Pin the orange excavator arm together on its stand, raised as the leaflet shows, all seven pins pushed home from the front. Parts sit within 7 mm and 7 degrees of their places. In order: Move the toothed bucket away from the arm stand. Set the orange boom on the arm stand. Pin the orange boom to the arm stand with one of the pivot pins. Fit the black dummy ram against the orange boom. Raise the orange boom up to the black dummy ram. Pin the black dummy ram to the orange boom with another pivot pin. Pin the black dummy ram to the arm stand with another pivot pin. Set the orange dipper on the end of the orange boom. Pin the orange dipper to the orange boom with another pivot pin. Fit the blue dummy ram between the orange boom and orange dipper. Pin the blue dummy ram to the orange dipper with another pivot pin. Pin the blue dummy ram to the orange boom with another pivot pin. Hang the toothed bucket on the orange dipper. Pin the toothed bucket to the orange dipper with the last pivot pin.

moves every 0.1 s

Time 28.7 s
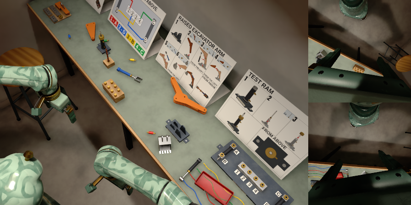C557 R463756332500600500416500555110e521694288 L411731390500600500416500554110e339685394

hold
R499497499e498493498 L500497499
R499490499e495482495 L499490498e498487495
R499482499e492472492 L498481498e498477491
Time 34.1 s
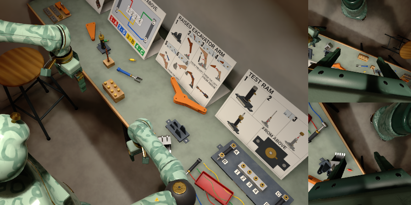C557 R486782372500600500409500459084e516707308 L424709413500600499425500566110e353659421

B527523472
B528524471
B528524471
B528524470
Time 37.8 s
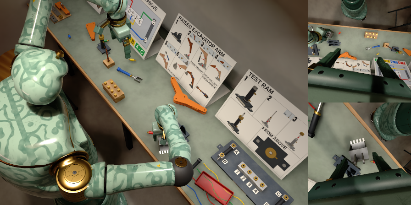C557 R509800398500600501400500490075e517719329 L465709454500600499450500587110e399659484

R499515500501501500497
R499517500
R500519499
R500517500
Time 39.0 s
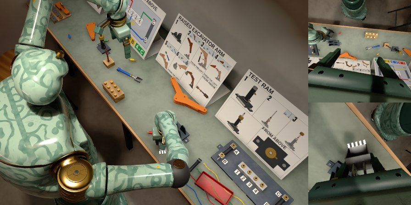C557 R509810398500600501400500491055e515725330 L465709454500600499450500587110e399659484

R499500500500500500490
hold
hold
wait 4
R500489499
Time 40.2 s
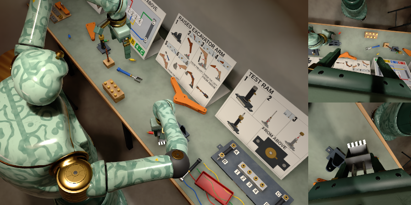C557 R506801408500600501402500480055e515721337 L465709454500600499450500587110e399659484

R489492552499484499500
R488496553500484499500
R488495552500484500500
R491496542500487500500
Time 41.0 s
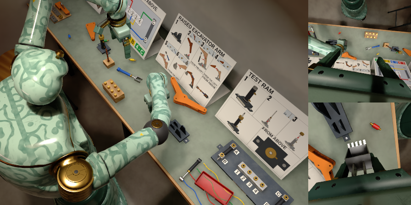C557 R500798437500600499413500451055e499724367 L465709454500600499450500587110e399659484

hold
hold
hold
B501501501
B504503502
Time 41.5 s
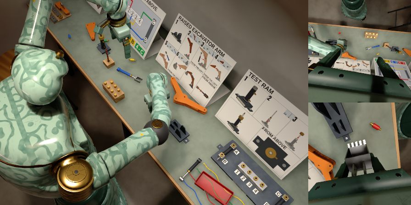C557 R500798437500600500413500451055e499724367 L465709454500600499450500587110e399659484

B508506505
B511510508
B514513511
B518515513
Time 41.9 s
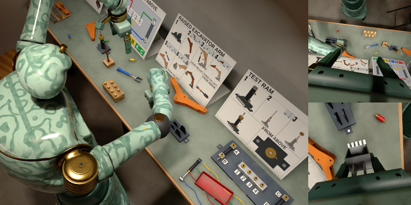C557 R500798446500600500414500449055e501724375 L465709462500600499448500585110e398659490

B521518515
B522520516
R500500501 B523520517
B525521518
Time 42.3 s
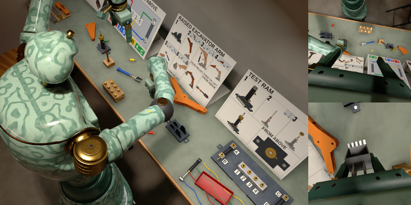C557 R500798463500600499416500445055e504724392 L464709477500600499444500583110e396659502

B525522518
B524521517
B522520516
B521518515
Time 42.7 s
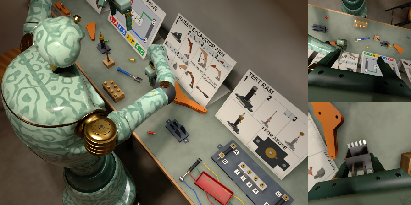C557 R499799481500600499419500441055e507724411 L462709494500600499439500580110e393659514

B518516514
B515513511
B512510508
B508507506
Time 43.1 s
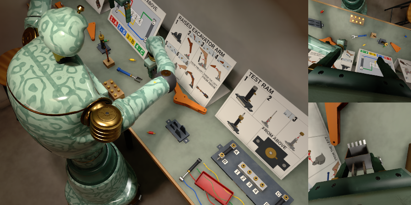C557 R498799493500600499421500438055e508724423 L461709504500600499437501577110e391659523

B504504503
hold
hold
hold
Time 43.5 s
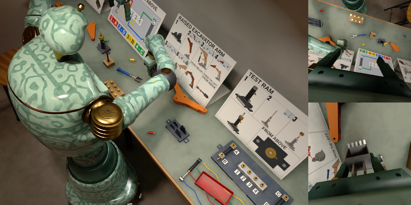C557 R498798495500600499422500438055e508724425 L460709505500600499436500577110e391659524

R500499500
hold
hold
R500500499
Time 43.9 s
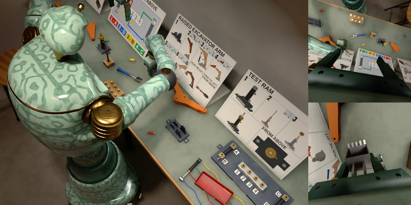C557 R498798495500600499422500438055e508724425 L460709506500600499436500577110e391659524

R501506500
R502513500
R502519500
R502521501
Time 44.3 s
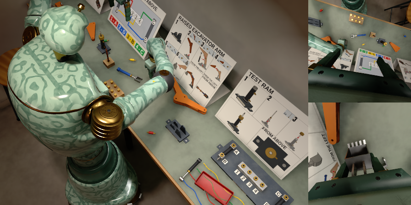C557 R499805495500600499422499438055e506728426 L460709506500600499436500577110e391659524

R501517500
R500511500
R500505500
hold
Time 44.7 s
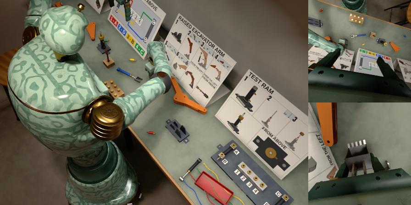C557 R499810495500600499422500438055e504731426 L460709505500600499436500577110e391659524

hold
hold
R500500499500500500516
hold
hold
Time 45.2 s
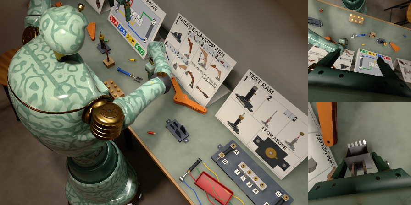C557 R499810495500600499422500438071e504731426 L460709505500600499436500577110e391659524

R499499500
L503505500500504500500
L508514500500511500500
R500495500 L514525501500518500488
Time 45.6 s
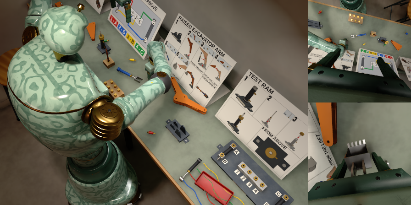C557 R499810495500600499422500438071e504731426 L462712506500600499443500582110e393661525

R500486500 L520534502500525500500
R500475500 L523539501500529500462
R500466499 L524540501500530499500
R500462497 L524541502500530499500
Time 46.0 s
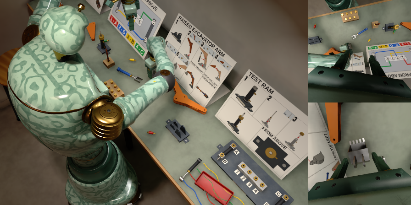C557 R499800495500600500422500438071e508726425 L472728506499600499480501598060e403674530

R500460495e514474496 L524541502500530499500
R500468485 L524541502500531499500
R500483467 L524540502501530499500
R501492454 L525541501501530499500
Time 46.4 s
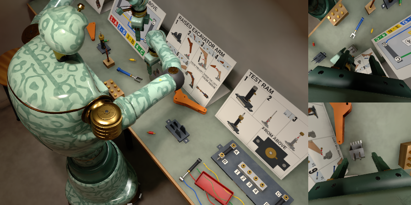C557 R499787488500600500422500438071e517717418 L482747508499600499526501596060e414689531

R501496450 L525541501500530499500
R500498455 L524541502500531499500
R500499464 L524541502501531498500
R500499476 L521536502501527498500
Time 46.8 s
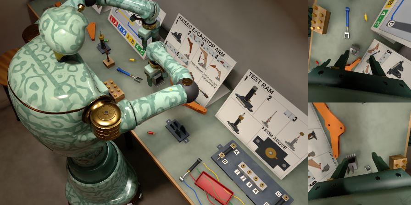C557 R500786469500600500422500438071e528714404 L493765508499600500567501574060e424705528

L517529501500521499500
R499500497 L511518501500514499500
L504507501501506499500
hold
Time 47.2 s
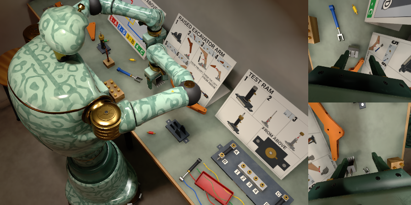C557 R500786467500600500422500438071e529714402 L498774509499600500582501558060e428713525

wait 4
L500499500
hold
L500499500
L500499500
hold
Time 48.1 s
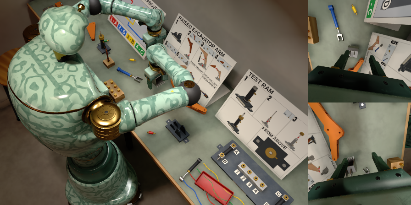C557 R500786467500600499422500438071e529714402 L498774509500600500582500558060e428713525

B500500499
B501498490
B501495474
B501492457
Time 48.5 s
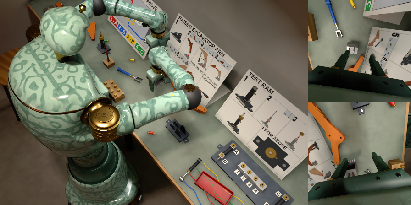C557 R504786461500600499419499442071e529714397 L504774504500600500585500553060e433713523

B502489445
B502488440
B502488442
B502490450
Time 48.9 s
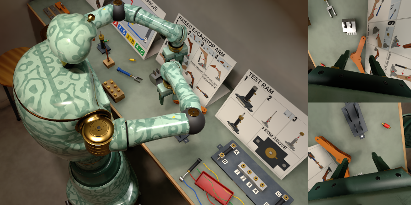C557 R515786442500600499410499456071e530714373 L522774484500600500592500540060e456713514

B501493465
B501496482
hold
hold
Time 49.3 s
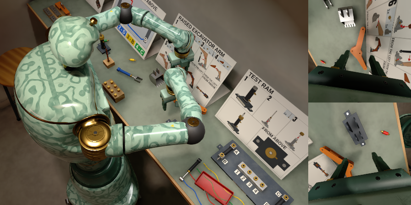C557 R518786434500600500408499462071e529714364 L528774476500600500594500533060e465713510

hold
hold
L499511500
L498524502
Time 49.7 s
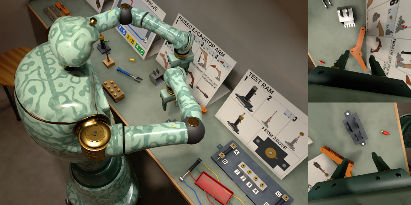C557 R518786434500600499408500461071e529714364 L528777476500600500594500533060e465714510

L498536502500499500500
L498543501
L498539501
L498529501
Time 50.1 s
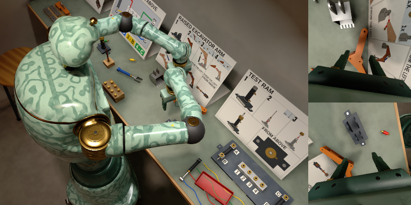C557 R518786434500600499408500461071e529714364 L527794477500600500594500534060e464724508

L498515501
hold
L500500500
hold
L500501499500500500496
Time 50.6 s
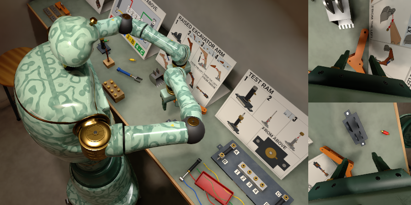C557 R518786434500600499408500461071e529714364 L527796477500600500594500534060e464726507

L502508496
L504516493500501499497
L504520491
L504519492500501499500
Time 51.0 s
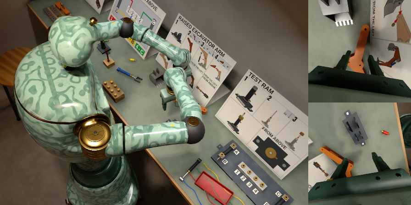C557 R518786434500600499408500461071e529714364 L529803474500600500594500533053e465730504

L503511495
hold
hold
L499499500
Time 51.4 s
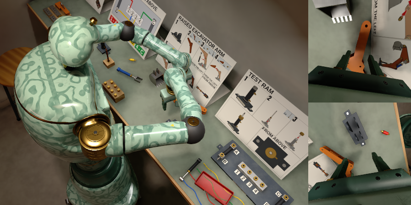C557 R518786434500600499408500461071e529714364 L529806473501600500594499533053e465732502

L499500500500500500497
L499504501500501500497
L499508501
L499510500500501501500
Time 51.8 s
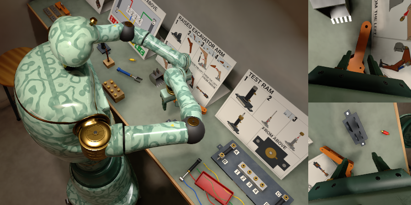C557 R518786434500600499408500461071e529714364 L529807473501600500595499532050e465733502

L499512499
L499514499
L500513500
L500507500
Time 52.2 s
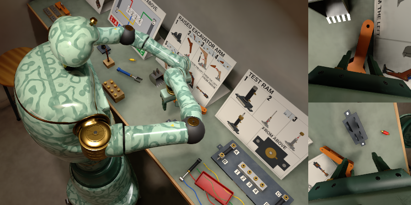C557 R518786434500600499408500461071e529714364 L529813473500600500595500531050e465736499

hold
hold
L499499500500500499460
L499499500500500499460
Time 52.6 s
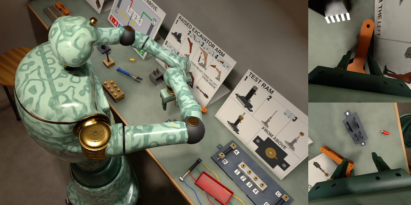C557 R518786434500600499408500461071e529714364 L529814473501600500595499531038e465736499

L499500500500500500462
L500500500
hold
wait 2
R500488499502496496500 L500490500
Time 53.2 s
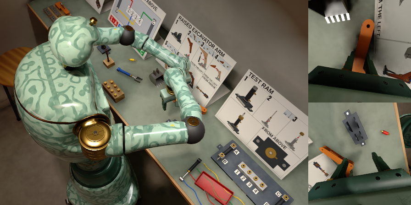C557 R518785434500600500408500461071e529714364 L529814473500600500595500531029e465736499

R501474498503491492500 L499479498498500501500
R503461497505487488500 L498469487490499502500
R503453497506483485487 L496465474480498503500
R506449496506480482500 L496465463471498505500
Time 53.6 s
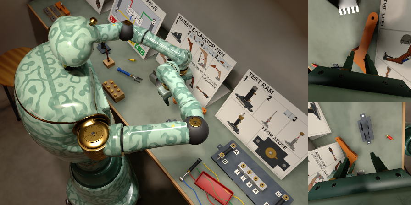C557 R520767433519598511421522442058e530704359 L528800466498598480594509532023e464732503

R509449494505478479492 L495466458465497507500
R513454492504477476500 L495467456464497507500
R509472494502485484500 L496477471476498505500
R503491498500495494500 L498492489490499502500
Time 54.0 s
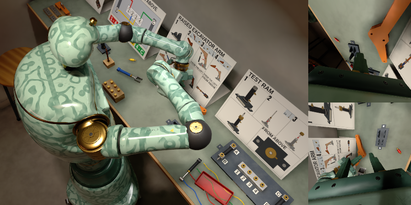C557 R524751430540588524448543427055e530695350 L527789451492582443592529528000e463735504

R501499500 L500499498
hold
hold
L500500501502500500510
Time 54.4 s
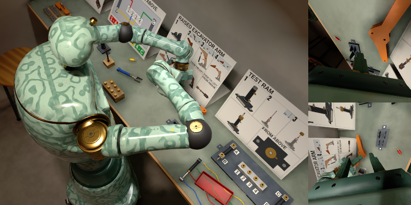C557 R524751430541588523448543426055e530694350 L527789451492581442591529528000e463735504

L501504511509501498507
L502508522518501496540
L503512534528502495540
L504514541534503494540
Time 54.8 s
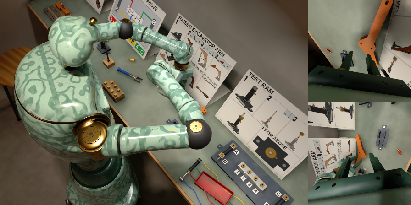C557 R524751430541588523448543426055e530694350 L528793463496596471594514532049e463731505

L504511537531502495520
L503507529524502496500
L502503516514501498500
L500500505
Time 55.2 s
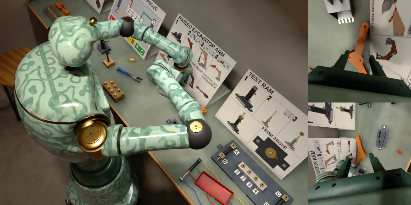C557 R524752430541588523448543426055e530694350 L529796473500600500595500532060e465727504

hold
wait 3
L499500499
L499501499
hold
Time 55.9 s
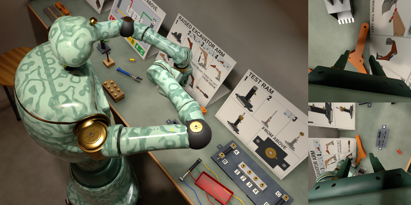C557 R524752430541588523448543426055e530694350 L529796473500600500595500532060e465727504

hold
hold
L499517500501501499492
L499532500
L499523499
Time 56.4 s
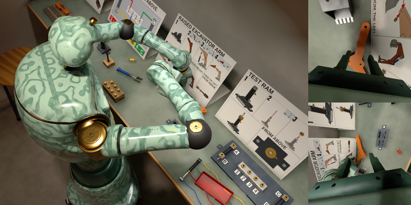C557 R524752430541588523448543426055e530694350 L529804473500600501595499532052e465731502

L500507500
hold
R499499500 L499500500
hold
hold
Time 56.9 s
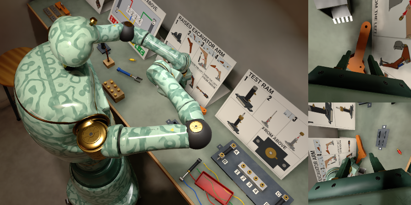C557 R524751430541588523448543426055e530694351 L529806473501600501595499532052e465733502

hold
L500503500
L500508499500500500497
L500512499
L500513499
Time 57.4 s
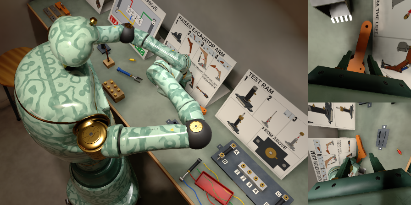C557 R524751430541588523448543426055e530694351 L529809473500600501595499532049e465734501

L500513500
L500512500
L500507500
L499502500
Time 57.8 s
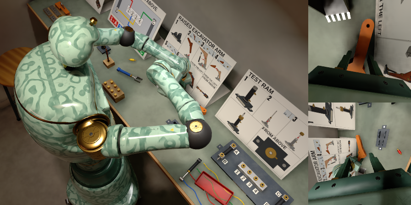C557 R524751430541588523448543426055e530694351 L529814473500600501595499532049e465737499

hold
L500499500500500499460
L500499500500500500460
L499500500500500500466
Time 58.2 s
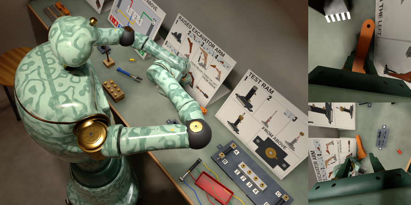C557 R524751430541588523448543426055e530694351 L529814473501600501595499532029e465737499

hold
hold
hold
R499504505504498495500 L500490499
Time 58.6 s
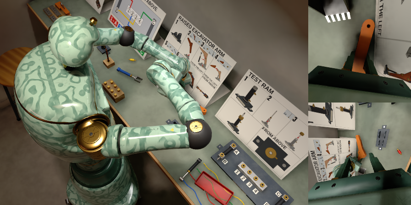C557 R524752431542588524449544427055e530694351 L529814473501600501595499531029e465737499

R499508511507495489500 L499478499498500500500
R498512516511493483500 L494464497490497501500
R497514519514492479500 L487454493480495503500
R495514521514492478500 L482449491471493504500e479486534
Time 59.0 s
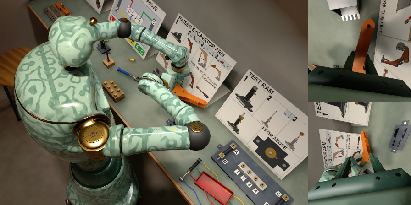C557 R524757438559569543471567432055e530703354 L525797470499598481593508536029e461732507

R495513521514493478500 L480448490466492505500
R495511518512494481500 L482455491469494505500
R496508512509495486500 L487466493477496505500
R498504506505497492500 L493481495487497503500
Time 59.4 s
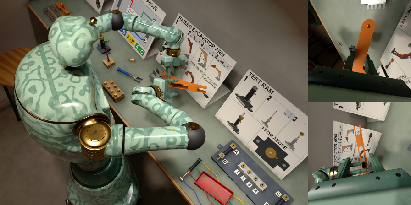C557 R522762445569546557494581442055e529716359 L519781467497583445589528537029e452730518

R499501501502499497500 L498492498495499501500
hold
hold
L499499499
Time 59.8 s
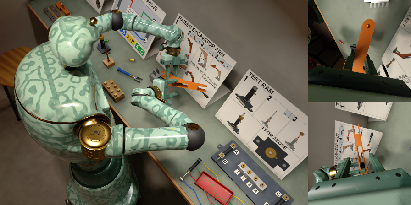C557 R522762445569544557495582443055e529717359 L519780467496582443588529536029e451730518

B495496504
B485489510
B476482516
B469476521
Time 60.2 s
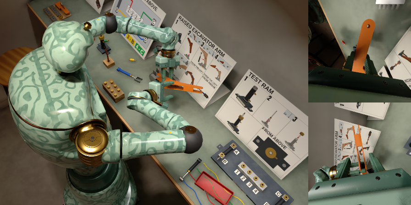C557 R515762440567544560497582443055e526717356 L511780462498582443587529540029e444730513

B464472525
B463470526
R499500500 B465472525
B469476521
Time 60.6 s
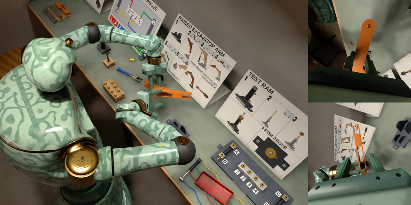C557 R504762431563544564501582443055e520717347 L498780453502582443584529546029e426730497

B476482516
B485489510
hold
L501500502499500500500
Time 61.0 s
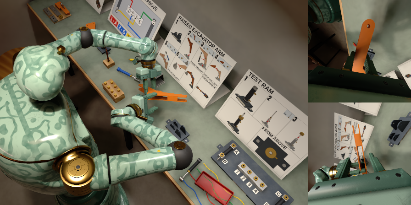C557 R499762426560544566503582443055e518717343 L492780448504582443583529548029e419730490

hold
hold
hold
hold
